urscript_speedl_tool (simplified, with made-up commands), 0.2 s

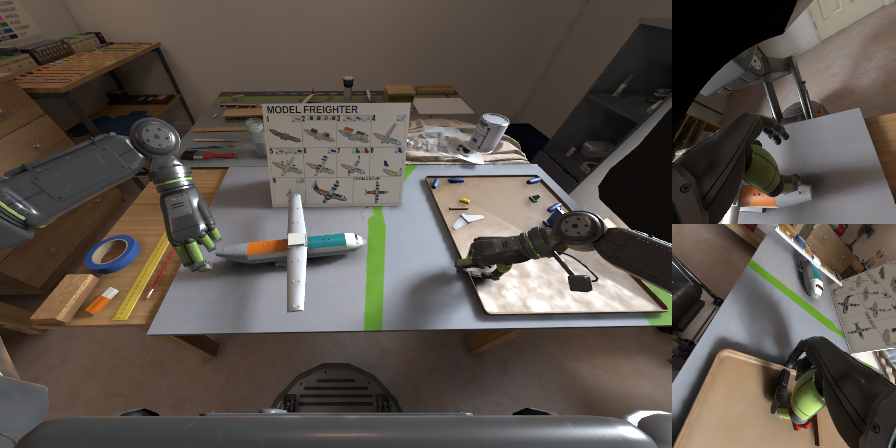R 351 521 274, 0 100 -1, -96 0 26, 16, tips 17 26 106, 17 71 108, 6 45 62, -10 43 56, -22 42 51. L -286 399 264, -1 100 -1, -43 0 90, 55, tips 15 -11 124, 23 -82 125, 6 -82 125, -10 -41 66, -22 -39 60. Base. Head 0 49. Camera 535, 0 76 65, 100 0 0

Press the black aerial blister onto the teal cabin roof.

right: speedl(in_tool([0.000, -0.001, -0.019, 0.00, 0.00, 0.00]), a=5)
right: rq_move(252)
right: set_thumb([0.000, 0.000, 0.000])
right: set_index([0.000, 0.000, 0.000])
right: set_middle([0.000, 0.000, 0.000])
right: set_ring([0.000, 0.000, 0.000])
right: set_little([0.000, 0.000, 0.000])
left: speedl(in_tool([0.000, 0.000, 0.000, 0.00, 0.00, 0.00]), a=5)
left: rq_move(107)
left: set_thumb([0.000, 0.000, 0.000])
left: set_index([0.000, 0.000, 0.000])
left: set_middle([0.000, 0.000, 0.000])
left: set_ring([0.000, 0.000, 0.000])
left: set_little([0.000, 0.000, 0.000])
set_base([0.000, 0.000, 0.00])
set_head([0.00, 0.00])
